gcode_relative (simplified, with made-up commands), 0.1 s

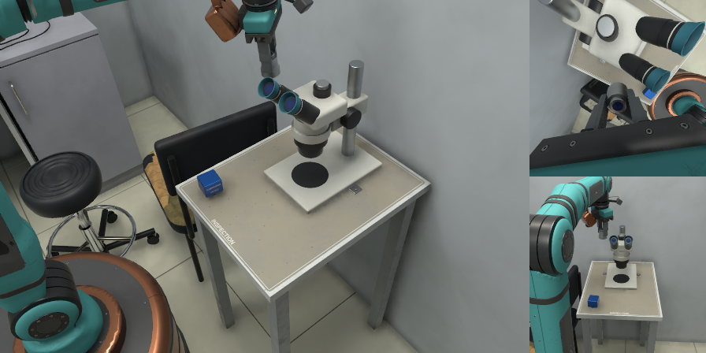R 625 223 304, 7 4 -100, -38 -92 -6, 33. Camera 516 -572 777, 7 70 -71, 99 -16 -5

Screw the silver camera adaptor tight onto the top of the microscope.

G91 G1 X19.3 Y-7.8 Z6.4 A-0.2 B0.4 C3.5 S20.6
